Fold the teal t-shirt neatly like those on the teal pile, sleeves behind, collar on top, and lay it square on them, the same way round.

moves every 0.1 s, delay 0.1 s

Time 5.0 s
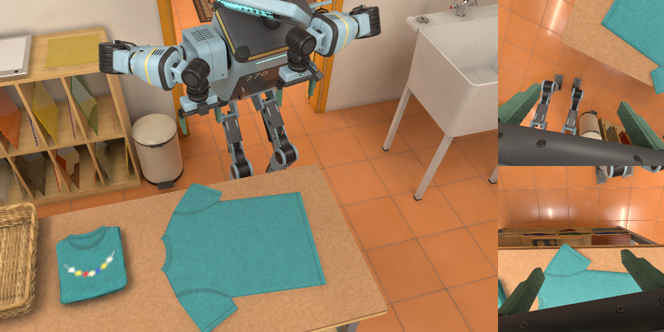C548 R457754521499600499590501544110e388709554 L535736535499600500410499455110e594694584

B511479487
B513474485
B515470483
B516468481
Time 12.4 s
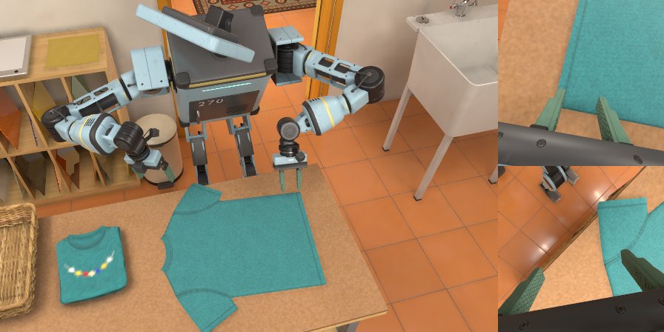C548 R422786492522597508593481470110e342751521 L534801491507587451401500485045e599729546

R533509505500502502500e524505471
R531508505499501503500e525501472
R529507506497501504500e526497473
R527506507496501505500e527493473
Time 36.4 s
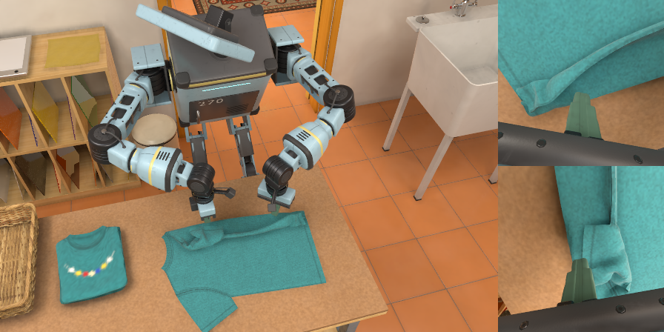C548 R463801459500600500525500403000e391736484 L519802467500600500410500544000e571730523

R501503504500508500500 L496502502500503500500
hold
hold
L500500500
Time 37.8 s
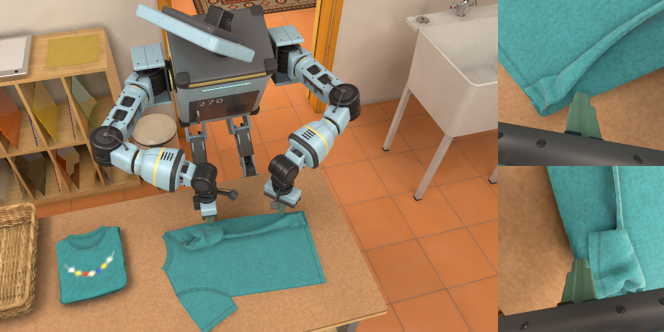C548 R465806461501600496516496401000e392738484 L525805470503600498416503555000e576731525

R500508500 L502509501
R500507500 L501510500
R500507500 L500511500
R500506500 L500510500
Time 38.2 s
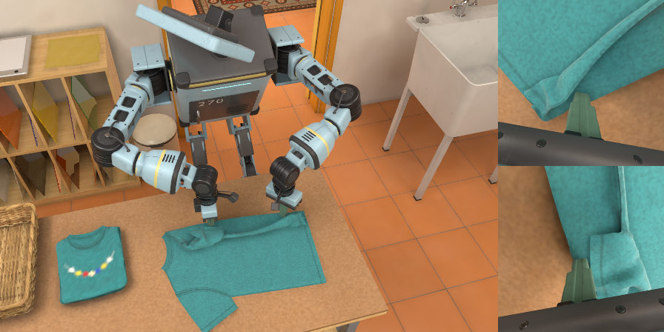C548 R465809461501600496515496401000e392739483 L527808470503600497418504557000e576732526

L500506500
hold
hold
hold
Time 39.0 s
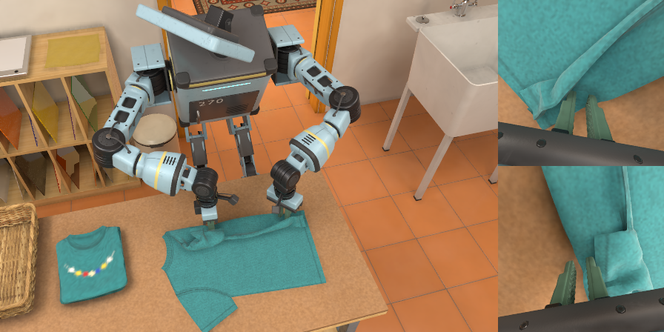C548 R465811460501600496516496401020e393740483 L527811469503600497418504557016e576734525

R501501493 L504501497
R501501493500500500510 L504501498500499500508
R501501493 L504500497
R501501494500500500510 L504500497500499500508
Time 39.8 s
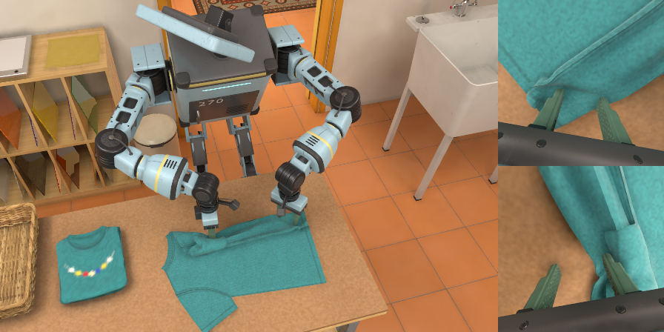C548 R466811455501600496515496401060e395740483 L531811467503600498417504555048e577734526

R501501493 L504500498
R501500494500500500510 L504501498500499500508
R501500494 L505501498500498500500
R501501494500500500510 L504500498500498500508
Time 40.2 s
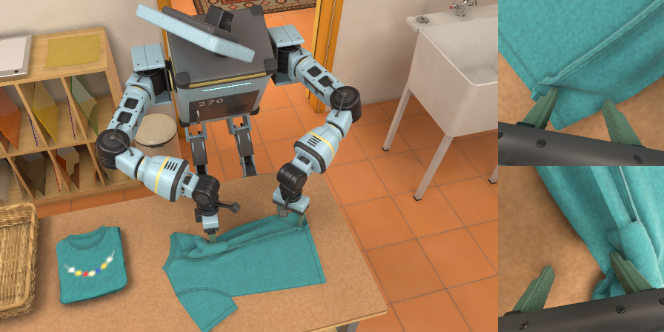C548 R467811452501600496515496401080e396740483 L533811466504600498416504554064e577734526

R501501494 L504500498500498500500
R501500494500500500510 L504501498500498500508
R500500494 L505501498500498500500
R500500494500500500511 L505500498500497500508
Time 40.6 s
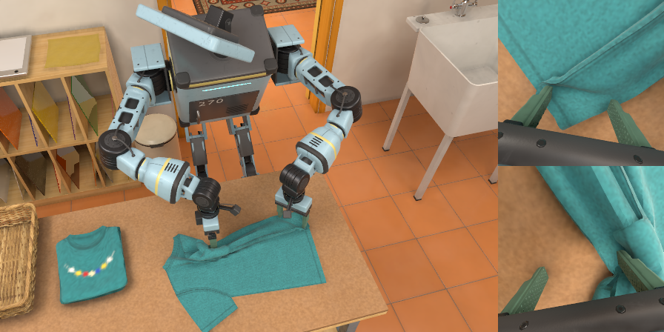C548 R467811450501600496515496401099e397741482 L534811466504600498414504551080e578734526

R501500494 L505500498500497500500
R501501494 L504501499500498500500
R500501496 L502501499
hold
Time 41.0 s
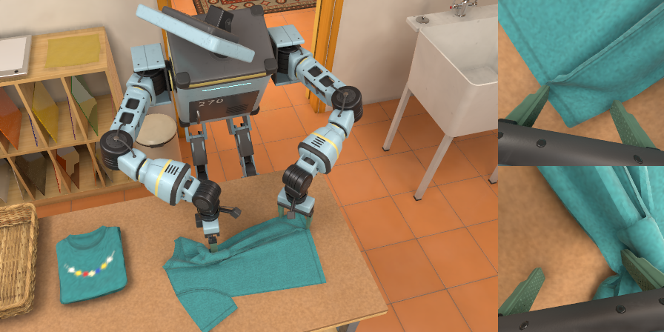C548 R467811447501600496516496401110e398741482 L536811465503600498412504547088e578734527

L500500500
hold
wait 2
R500501499501501501500
R500501499502501501500
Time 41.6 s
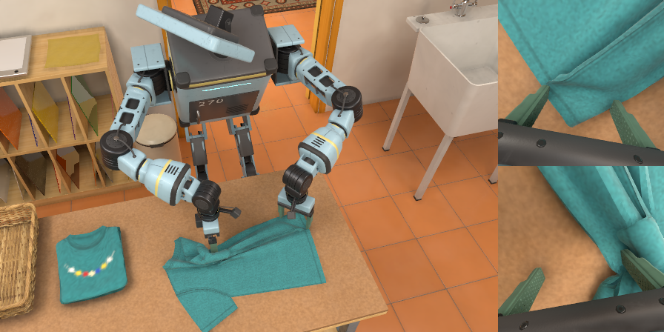C548 R467811447501600496516496401110e398741482 L536811465503600498412504547088e578734527

R500501500504500501500
R500501500505500500500
R500502500504500500500
R499503500503500501500
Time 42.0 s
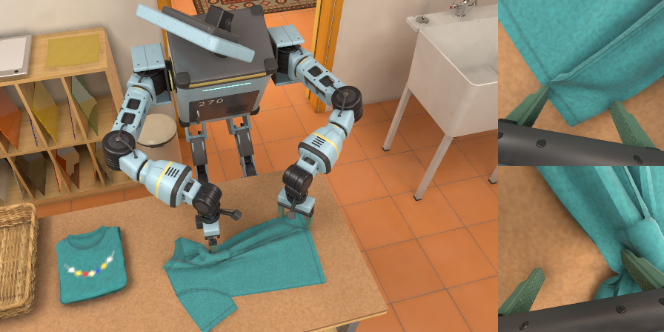C548 R467810447501600501515501401110e400741482 L536811465503600498412504547088e578734527

R499503500
hold
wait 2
R499503503
R498503507
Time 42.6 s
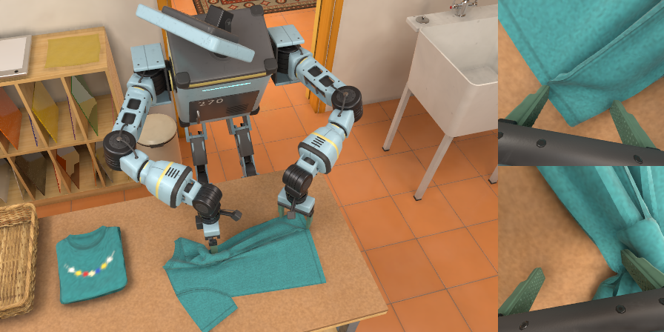C548 R467810447500600502515502401110e401741482 L536811465503600498412504548088e578734527

R498503509
R498503511
R498503513
R497502515
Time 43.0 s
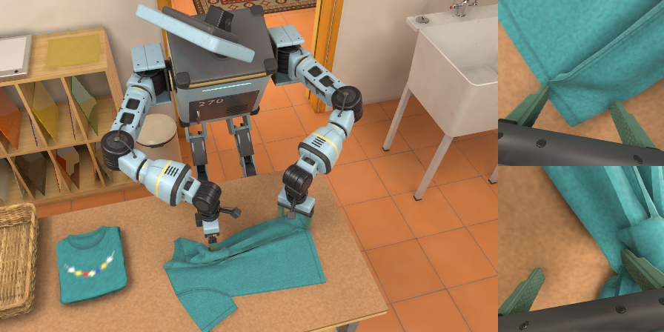C548 R467810450500600502515502401110e399741482 L536811465503600498412504548088e578734527

R497502516
R497502516
R498502517502500500500
R498502517
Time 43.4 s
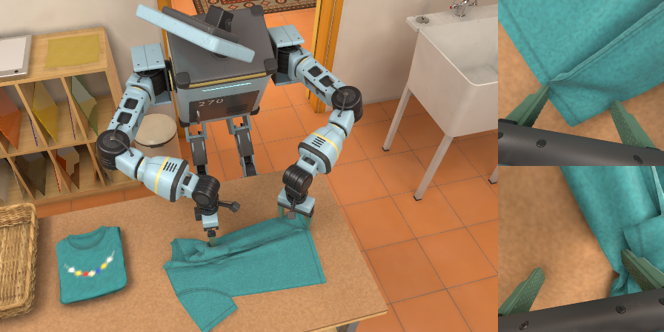C548 R466810456500600502515502401110e396741483 L536811465503600498412504548088e578734527

R497502516
R497502516e495497501
R497502516
R498502515
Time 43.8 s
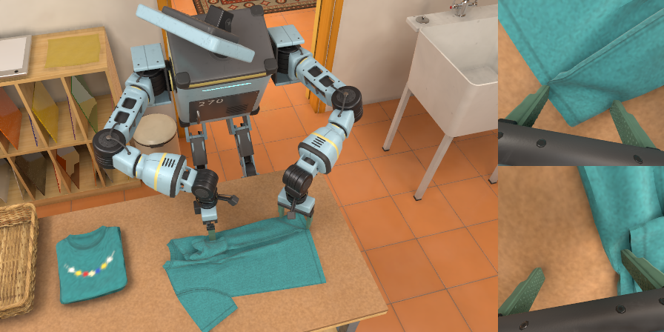C548 R465810462500600502515502401110e393740483 L536811465503600498412504548088e578734527

R498502514
R498502513
R498502511
R499502509
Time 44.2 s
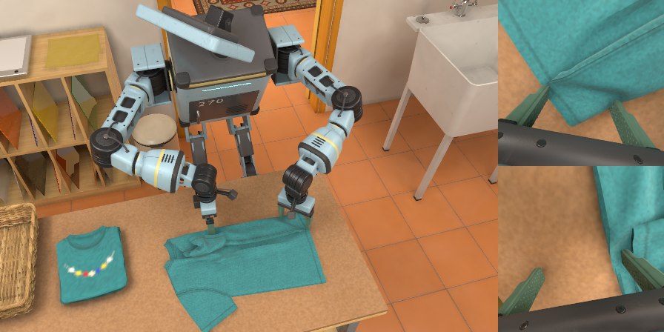C548 R464810468500600502515502401110e391740484 L536811465503600498412504548088e578734527

R499502507
hold
hold
hold
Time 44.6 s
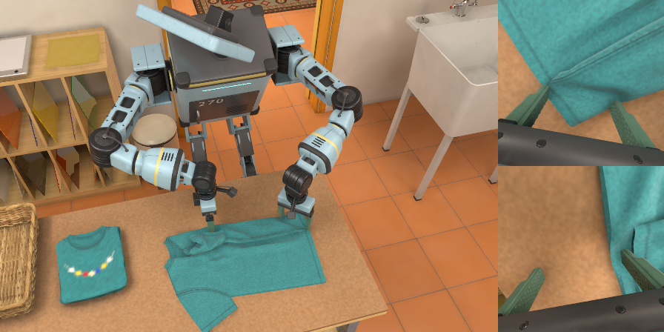C548 R464810470500600502515502401110e390740484 L536811465503600498412504548088e578734527

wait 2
L500494500501498500497
L500488500501496501490
L499486500501495502495
L499488500501494503490
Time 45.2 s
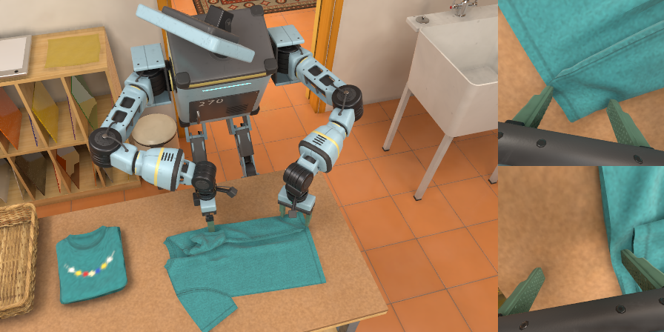C548 R464810470500600502515502401110e390740484 L536807465502600499410503544078e578733527

L499492500501493502500
L498497500500492501474
L494500500500491500500
L492501500500491500480
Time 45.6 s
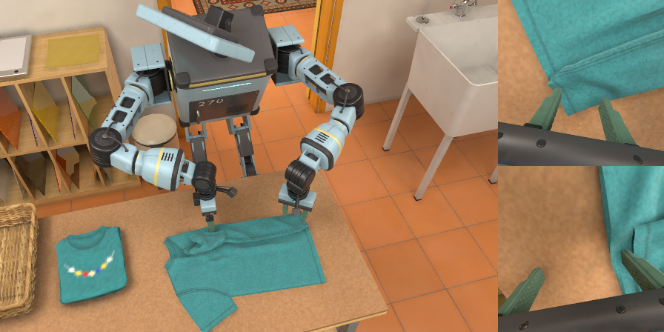C548 R464810470500600502515502401110e390740484 L535804465500600500406500533051e579732527

L491501500500491500500e494495497
L490501500500491500480e493496496
L489500500500490500500
L490501500500490500487
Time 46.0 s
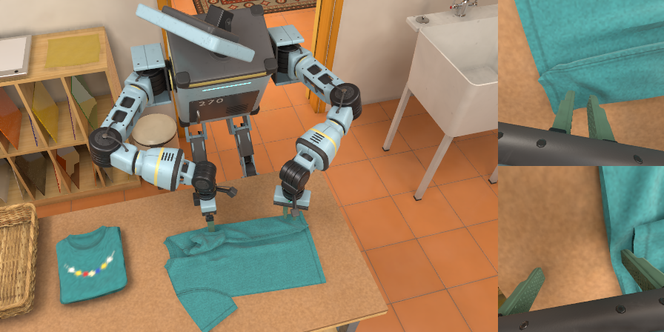C548 R464810470500600502515502401110e390740484 L531805465500600500402500520017e576731526

L493500499500491500500
L496502500500493500495
L498506500500495500500
L499510500
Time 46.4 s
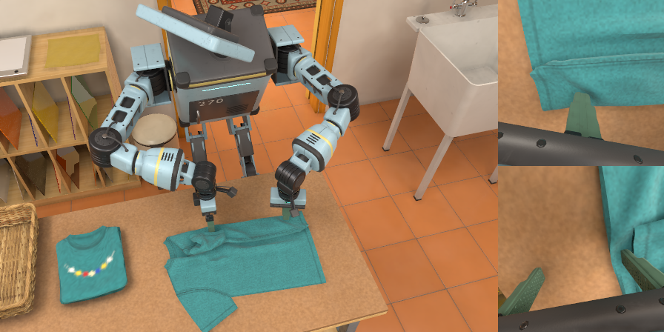C548 R464810470500600502515502401110e390740484 L528805465500600500400500507000e574731525

L500514500500499500500
L500516500
L500510500
hold
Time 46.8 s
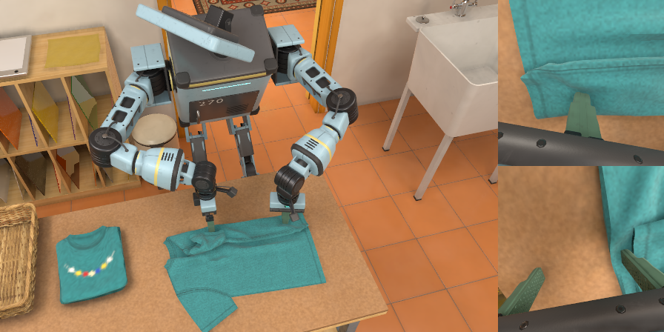C548 R464810470500600502515502401110e390740484 L528811465500600500400500505000e574734524

hold
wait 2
R499502503 L500502501
R499502505 L500502503
R498502506 L499502504
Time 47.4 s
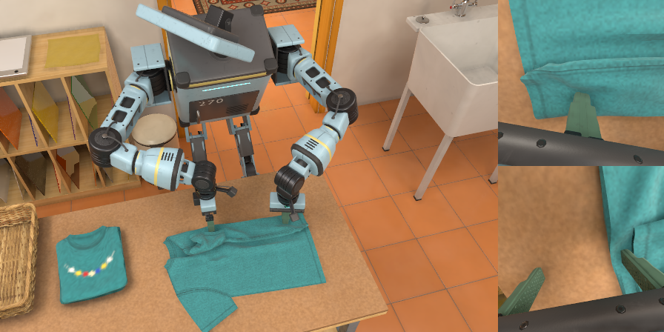C548 R464810470500600502515502401110e390740484 L528811465500600500400500505000e574735524

R498502507 L499502505
R497502508 L500502506
R497502509 L500502507
R498502509 L499502506
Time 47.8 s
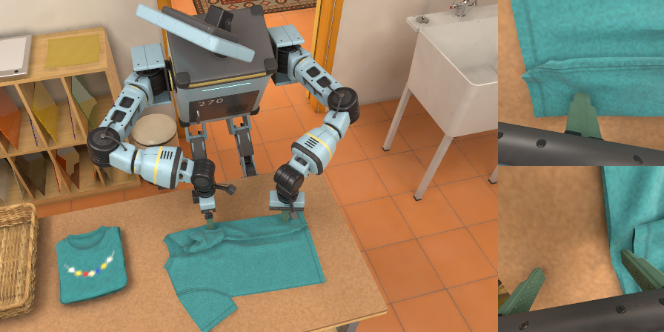C548 R463810473500600502515502401110e389740484 L528811467500600499400500505000e575734525

R498502508 L499502506
R498502507 L500502505
R498502506 L500502505
hold
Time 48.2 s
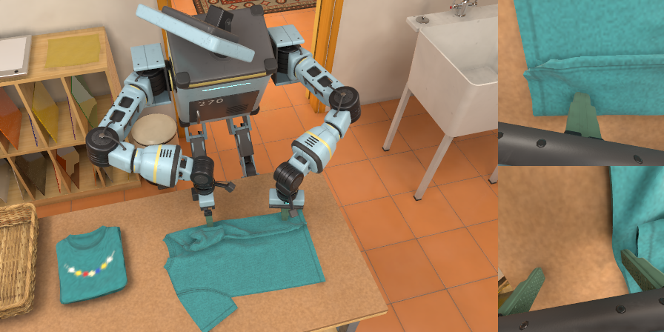C548 R462811475500600502515502401110e388740485 L528811469500600499400500505000e576734525

hold
hold
hold
R500493501500497500496
R500485501499493500490
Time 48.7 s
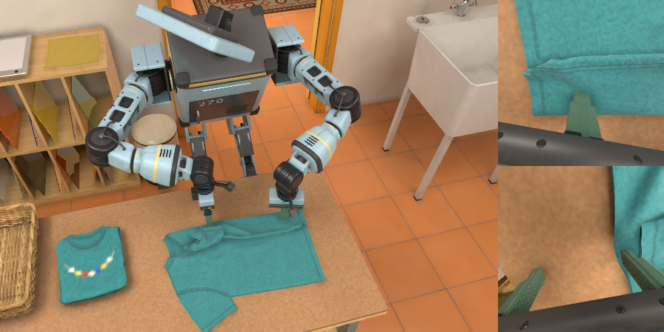C548 R462811476500600502516502401110e387740485 L528811469500600499400500505000e576734526

R500482499498491500500
R500485499498490500496
R500490499497489501500
R499495499496488502496
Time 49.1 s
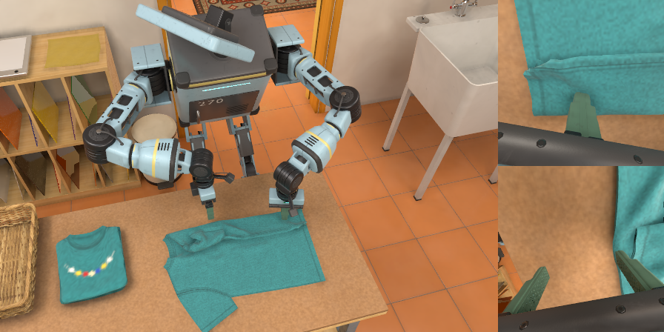C548 R462803476500600499530499405096e386737485 L528811469500600499400500505000e576734526

R499497498495488503500
R499497497495487504495e506492498
R499497497494486504500
R498497497494486503494
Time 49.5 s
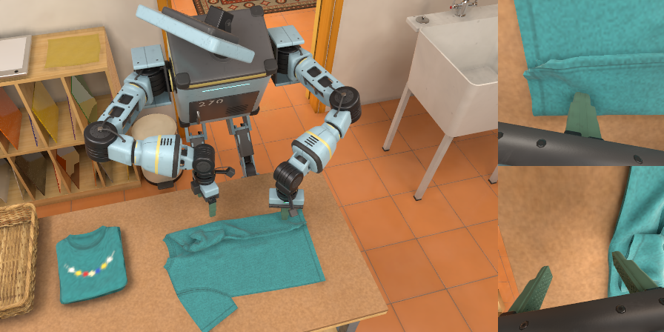C548 R461802475496600491548495413087e388734485 L528811469500600499400500505000e577734526

R498497495494485503500
R497498495493484504495
R497498495493484504500
R498497494493484504494
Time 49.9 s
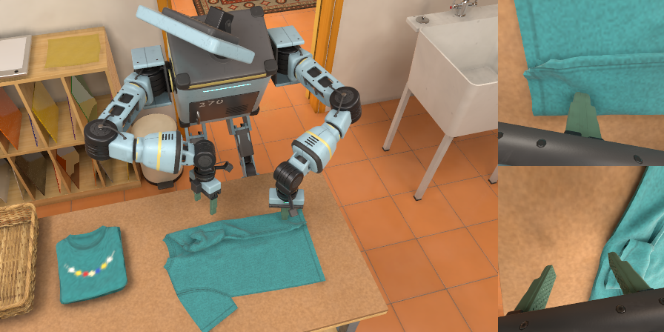C548 R460801473494598480568489427076e388732485 L528811469500600499400500505000e577734526

R497498493493483504500
R497498493493483505494e499493501
R496498492493484504500e497491502
R497498491493484504495e496495502
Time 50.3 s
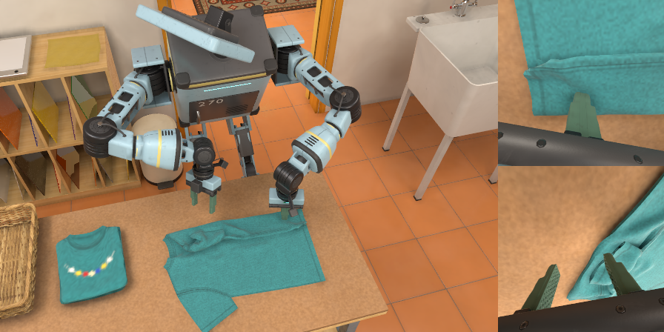C548 R459799470494595468585488449064e388730485 L528811469500600500400500505000e577734526

R496499492493484504500e494499502
R496499492494484504495e494497502
R496498491494485504500 Le500500500
R496497491494485503496
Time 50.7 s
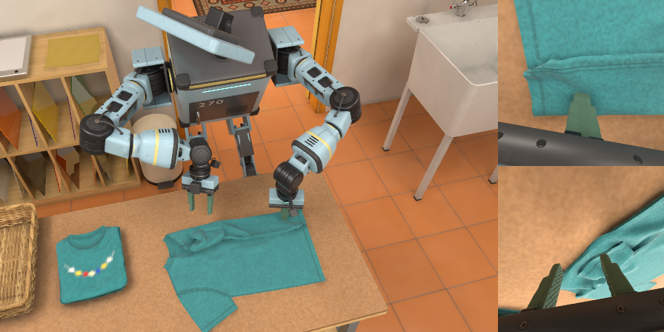C548 R457799466497591458596490472054e385728486 L528811469500600499400500505000e577734526

R497498490494486503500
R496502492494487504496
R497499492494488503500
R497499492495488502497
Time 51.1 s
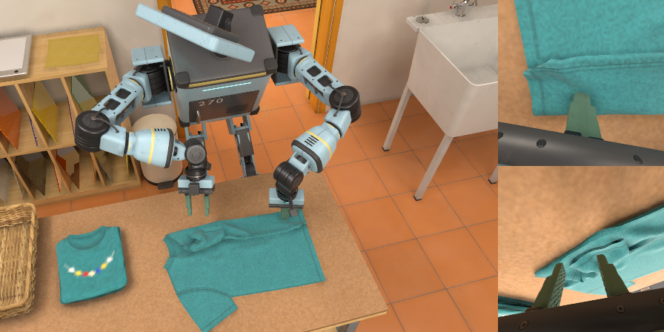C548 R456798462502586449600494494046e382726487 L528811469500600500400500505000e576734526

R496499492496489502500
R497500493496490503497
R497500494496492502500
R498499495497493502500
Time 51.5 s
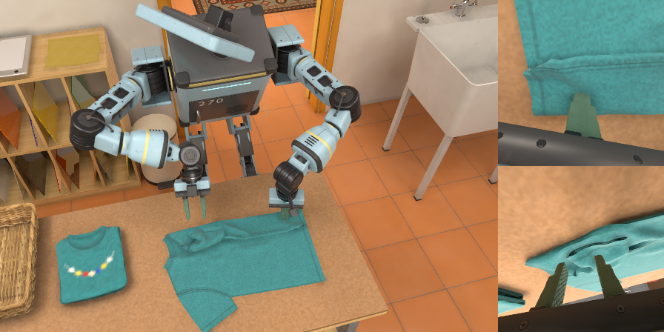C548 R454798459507583445599498510040e378726489 L528811469500600500400500505000e576734526

hold
R500500498500499500500
R500501499
hold
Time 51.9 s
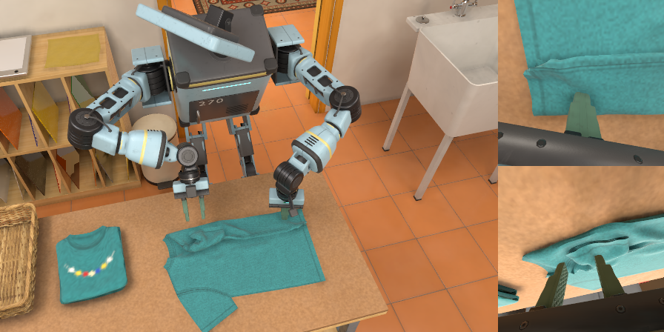C548 R454798457509582444599500515040e377726490 L528811469500600500400500505000e576734526

hold
hold
R500500500502502499500
R500500499504504497500
R499501499505505496500
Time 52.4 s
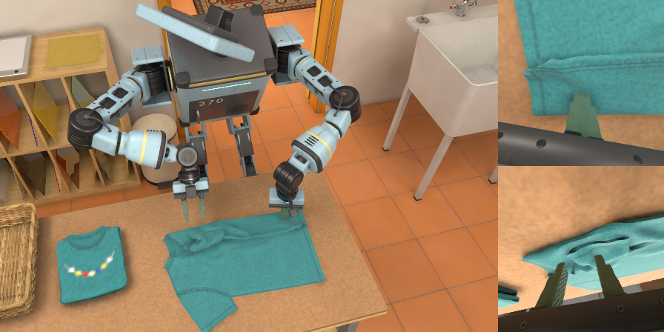C548 R454798457509583444599499514040e376726490 L528811469500600500400500505000e576734526

R499502499506505496500
R500502498507505496500
R500501498507506495500
R499501498507507495500
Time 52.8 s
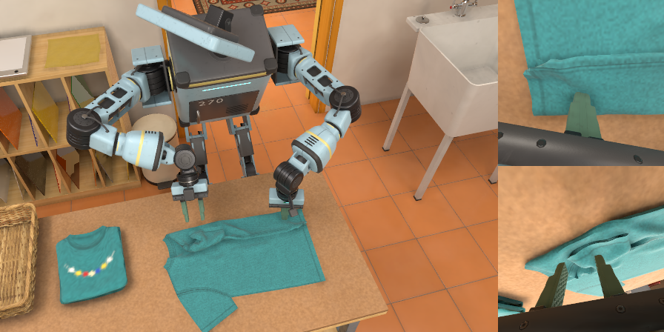C548 R453799457510587451599492506040e375727490 L528811469500600500400500505000e576734526

R499501499508507494500
R499501498508507494500
R499502498509507494500
R500502498509508494500
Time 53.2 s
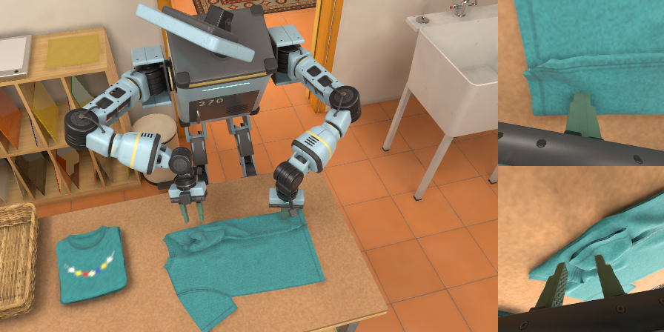C548 R453799456513591461598483494040e373728491 L528811469500600500400500505000e576734526

R499501498509509494503
R499501498510509493500
R500501498510509493500
R500501498510509493500
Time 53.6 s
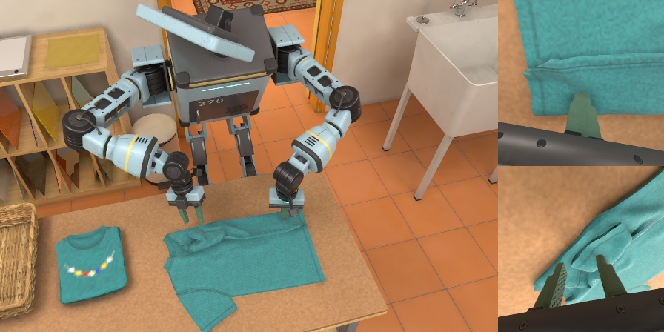C548 R452800456518594472594475478043e371729492 L528811469500600500400500505000e576734526

R500501498511509493500
R499501498511509493500
R499501497511509492500
R500501497511510492500
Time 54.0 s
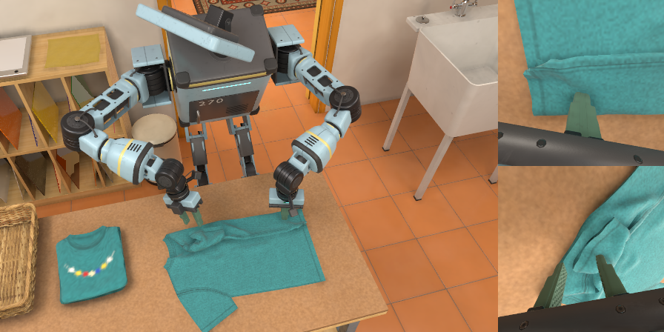C548 R452800455526595485587470461043e369732493 L528811469500600500400500505000e576734526

R500501498511510492500
R500500498511510492500
R500501497511510493500
R500500497511510493500
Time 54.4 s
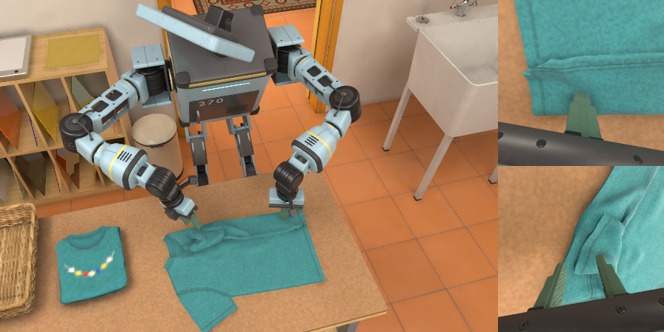C548 R452801454536593496576468443043e367735494 L528811469500600500400500505000e576734526

R500501497511509492500
R500500497511509492500
R500500497511509493500
R500500497511509493500e497504502
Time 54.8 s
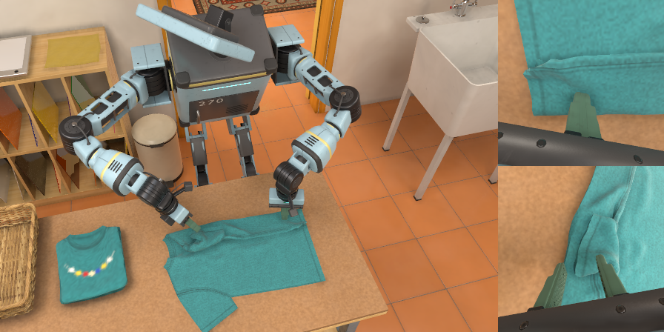C548 R452801453547588506563472427043e366738495 L528811469500600500400500505000e576734526

R500500497510509493500
R500499497509509493500
R500499497510509493500
R500500497510508493500
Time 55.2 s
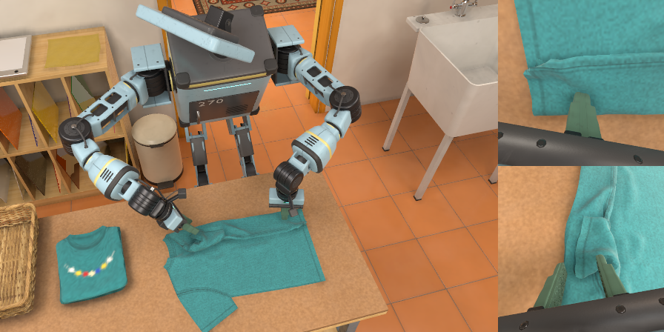C548 R452800452557581512549478415043e365741496 L528811469500600500400500505000e576734526

R500500497509508494503
R500500497508508494500
R500500497508507495500
R500500497508506495500
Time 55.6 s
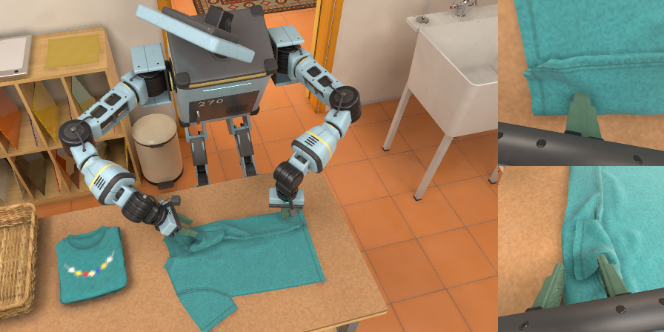C548 R452800450567573515536486408046e364744497 L528811469500600500400500505000e576734526

R501499497507506495500
R500500497506506495500
R500500497506505496500
R500500498506505496500
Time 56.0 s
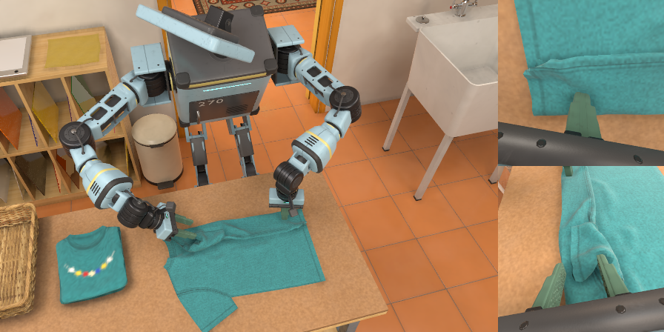C548 R452800449574566516526494404046e363746497 L528811469500600500400500505000e576734526

R500500499505504497500
R499500499502503498500
R500500499
R501500500500500500500
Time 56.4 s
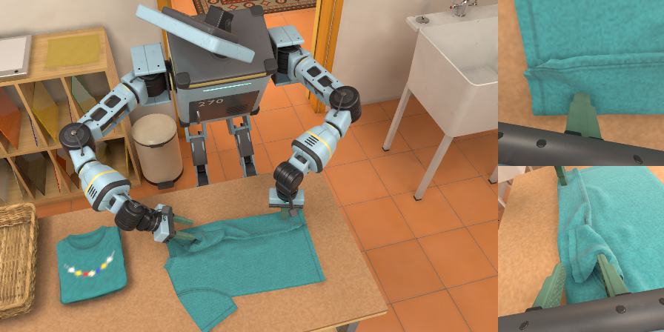C548 R452800448577561516520500402046e362748498 L528811469500600500400500505000e576734526

hold
hold
hold
R500503500
R500507501
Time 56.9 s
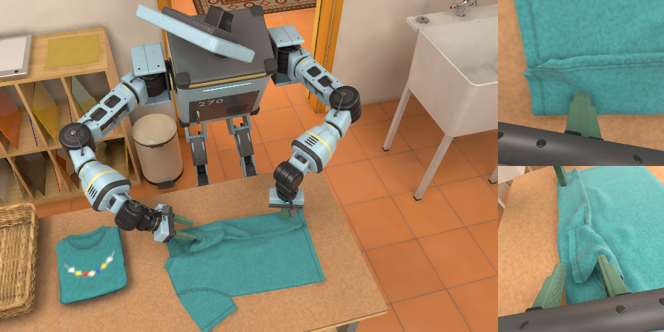C548 R452800449577561516520500402046e363748498 L528811469500600500400500505000e576734526

R501510502
R503510501
R503510501
R503510502
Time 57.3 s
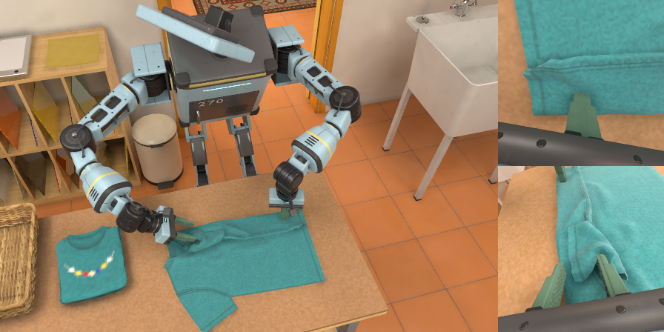C548 R453804449577561516520500402046e363750498 L528811469500600500400500505000e576734526

R503509501
R503507500500500500492
R502504502
R500501504500500500487e499496500
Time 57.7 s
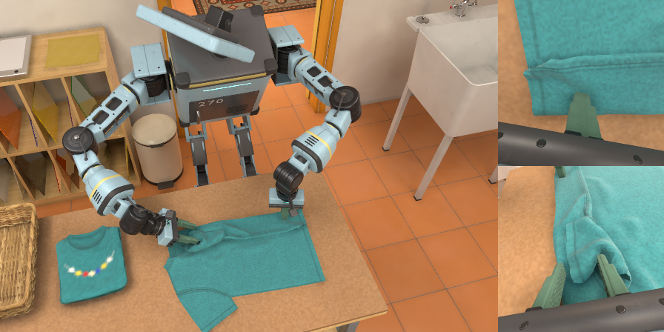C548 R454807450577561516520500402044e364752497 L528811469500600500400500505000e576734526

R499500504
R499500504500500500490
R499501504500500500490
R499500504500500500493
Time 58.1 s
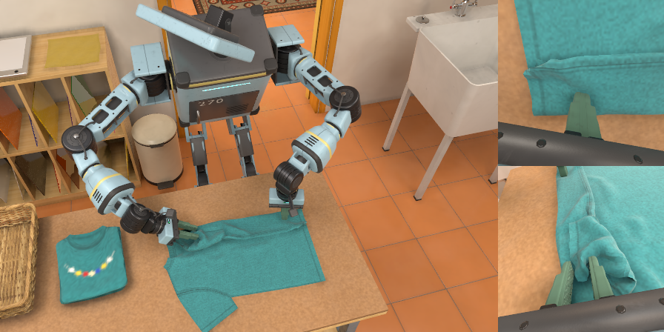C548 R454808451577561516520500402021e363750498 L528811469500600500400500505000e576734526

R499500504
R499500504500500500494
R499500504
R499500504501500500495
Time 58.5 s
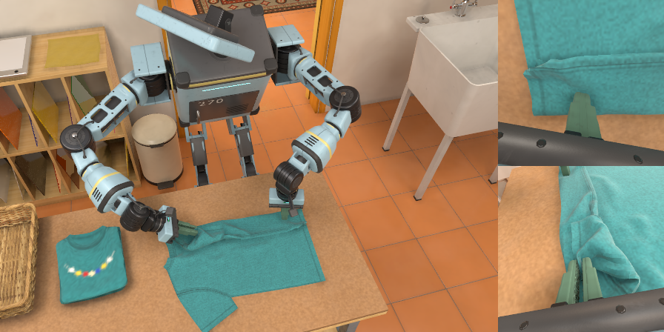C548 R453808453578561515520499402006e362750499 L528811469500600500400500505000e576734526

R500500503
R500500502500500500500
hold
hold
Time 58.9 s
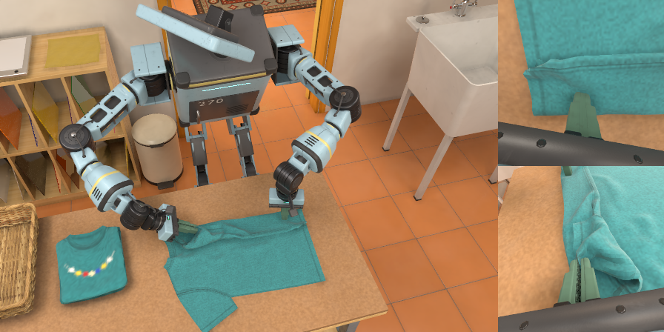C548 R453808455578561516520500402003e361750500 L528811469500600500400500505000e576734526

R500500500
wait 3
R500495502
R499490504501501501500
R498487506
